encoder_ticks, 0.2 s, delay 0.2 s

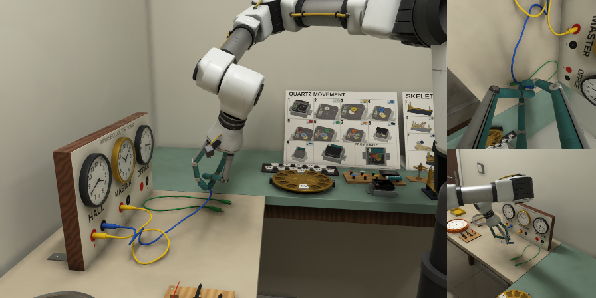R joints 100 48 -121 118 -119 83 -50, 467 -279 97, 27 -38 -89, 52 -72 47, 15, tips 0 28 181, 6 3 199, -6 4 200. Torso joints 456. Camera 405 567 433, 3 -96 -27, -100 -3 0
3190,2592,668,3386,699,2988,1476,15,0,28,181,6,3,199,-6,4,200,456

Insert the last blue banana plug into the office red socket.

3233,2769,625,3384,618,2783,1035,29,0,28,181,-16,2,191,18,-1,190,454
